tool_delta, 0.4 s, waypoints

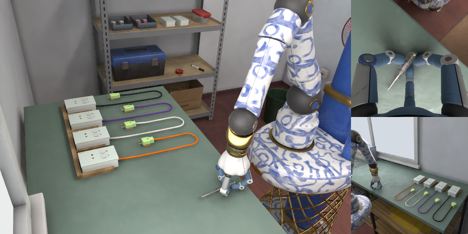R 199 688 671, 0 100 0, 50 1 -87, 16, tips 0 -18 132, 13 8 131, -12 8 131. Base. Camera 686, 3 54 84, 100 -5 0

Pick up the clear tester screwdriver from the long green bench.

R500500494500500500497t500504499i500499500m501499499 B500500500
